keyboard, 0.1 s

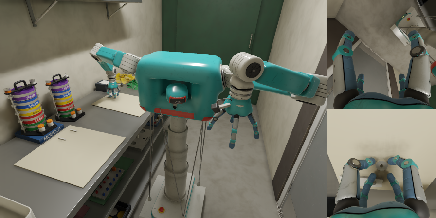R -417 658 1460, 0 100 0, -90 0 -44, 40, tips 0 -26 124, 26 0 123, 0 27 123, -26 0 123. L 224 356 507, 0 100 0, -95 0 32, 126, tips 0 73 123, 73 0 123, 0 -73 123, -73 0 123. Base. Camera 696, 0 47 88, 100 0 0

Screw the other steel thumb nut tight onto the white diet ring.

R> f5 x1
